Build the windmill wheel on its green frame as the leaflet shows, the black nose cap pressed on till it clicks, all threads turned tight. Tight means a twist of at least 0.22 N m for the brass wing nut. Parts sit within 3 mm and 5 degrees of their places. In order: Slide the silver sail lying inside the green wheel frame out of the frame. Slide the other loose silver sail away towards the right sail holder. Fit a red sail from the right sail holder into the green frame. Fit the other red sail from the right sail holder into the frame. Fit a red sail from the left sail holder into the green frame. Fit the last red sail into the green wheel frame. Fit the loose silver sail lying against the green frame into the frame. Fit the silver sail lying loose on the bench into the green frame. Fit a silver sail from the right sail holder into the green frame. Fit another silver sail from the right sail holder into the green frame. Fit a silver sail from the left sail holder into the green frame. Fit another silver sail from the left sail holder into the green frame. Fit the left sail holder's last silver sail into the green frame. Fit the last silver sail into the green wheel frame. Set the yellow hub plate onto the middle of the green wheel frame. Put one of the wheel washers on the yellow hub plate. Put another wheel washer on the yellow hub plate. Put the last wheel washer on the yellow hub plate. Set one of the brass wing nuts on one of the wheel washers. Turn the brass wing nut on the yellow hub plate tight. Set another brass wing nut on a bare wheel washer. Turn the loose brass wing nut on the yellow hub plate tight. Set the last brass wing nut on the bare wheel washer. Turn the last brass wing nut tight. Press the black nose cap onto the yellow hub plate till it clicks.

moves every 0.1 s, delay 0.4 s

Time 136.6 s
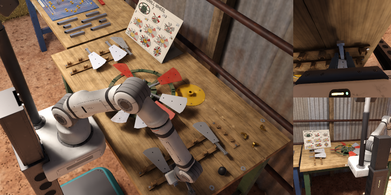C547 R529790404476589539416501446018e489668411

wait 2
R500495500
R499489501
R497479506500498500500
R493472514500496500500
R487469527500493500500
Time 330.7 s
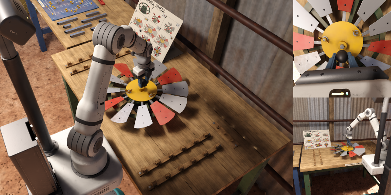C547 R499767527500600501574499567035e467648463

hold
hold
R500500500
R500502500
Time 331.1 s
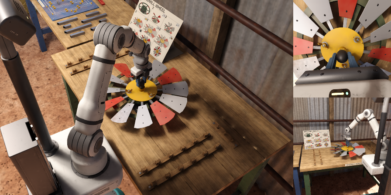C547 R497770530500600501573500568035e467650465

R500505500
R500507500
R500507500
R500507499
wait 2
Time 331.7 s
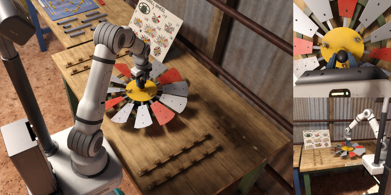C547 R497771530500600501573500568035e468651466

hold
hold
R500500500
hold
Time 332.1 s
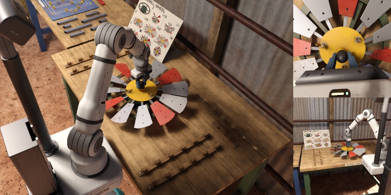C547 R497774530500600501573500568035e468652467

R500501500
R500503500
R500505500
R500507500
R500509500499500500500
R500511500
R500511500
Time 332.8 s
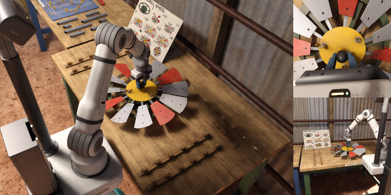C547 R497774530500600501573499568035e468652467

hold
hold
hold
R500508500
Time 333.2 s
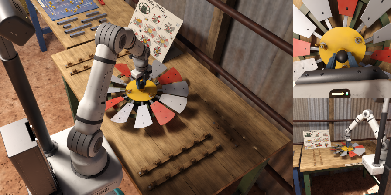C547 R497774530500600501573499568035e468652468

R500507500
R500504500
R500501500
R500499500
R500498500
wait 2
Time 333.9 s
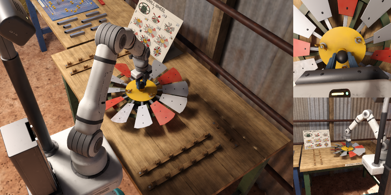C547 R497775530500600501573500568035e468652468

R500498500500500500517
hold
hold
hold
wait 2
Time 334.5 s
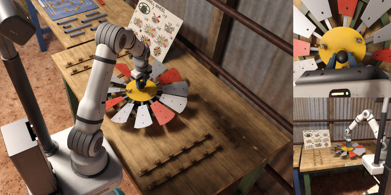C547 R497775530500600501573500568035e468652468

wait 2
R500495500
R500490500
R500480500
R499472499
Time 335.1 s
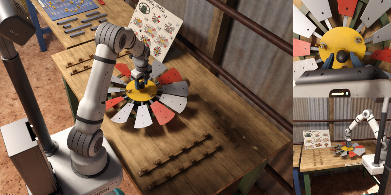C547 R497774530500600501573500568052e468652468

R500462500
R500455500
R500451500
R499452499
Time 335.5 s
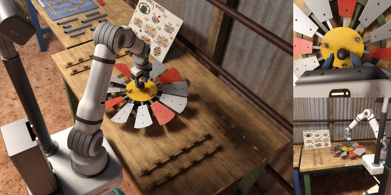C547 R497769530500600501573500568052e467650466

R500457500
R500464500
R500474500
R500483500
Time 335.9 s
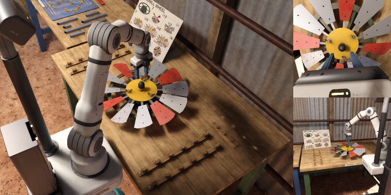C547 R497751530500600501573499568052e464645458

R500492500
hold
R500500500
hold
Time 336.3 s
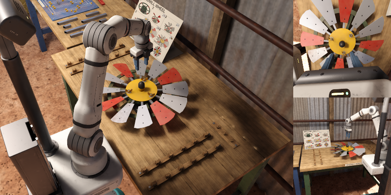C547 R497738529500600501573500569052e461641452

hold
hold
hold
hold
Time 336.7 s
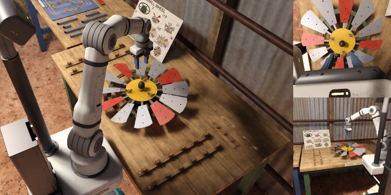C547 R497736530500600501573500569052e461641451

hold
hold
hold
hold
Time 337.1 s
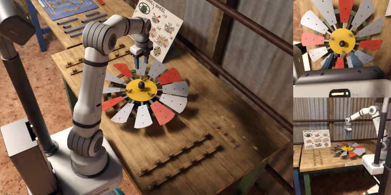C547 R497736530500600501573500569052e461641451

done
